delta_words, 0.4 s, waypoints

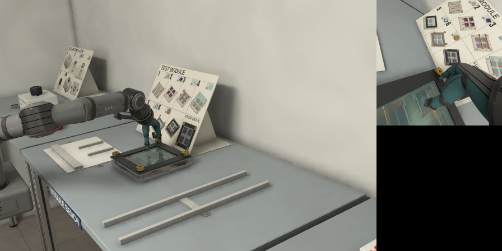R -162 512 1435, 0 100 0, 48 0 88, 39, tips 13 4 105, 10 75 105, 5 36 62. Base. Camera 565, -2 30 95, 100 8 0

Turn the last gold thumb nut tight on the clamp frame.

R left 17 away 24 ccw 1 close 3t500500500i503496501m500500500 B500500500
